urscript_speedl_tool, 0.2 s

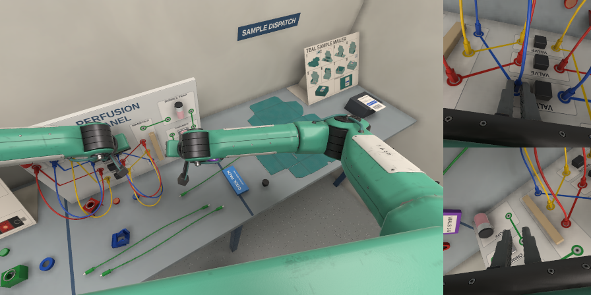R -150 560 433, -42 76 50, -91 -35 -23, 16. L -366 565 433, -26 85 46, -87 0 -49, 10. Base. Camera 761, 0 78 63, 100 0 0

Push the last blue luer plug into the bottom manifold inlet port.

speedl(in_tool([-0.001, -0.002, 0.000, 0.00, 0.00, 0.00]), a=5) # right
rq_move(217) # right
speedl(in_tool([-0.005, 0.001, 0.003, 0.00, -0.01, 0.01]), a=5) # left
rq_move(255) # left
set_base([0.000, 0.000, 0.00])
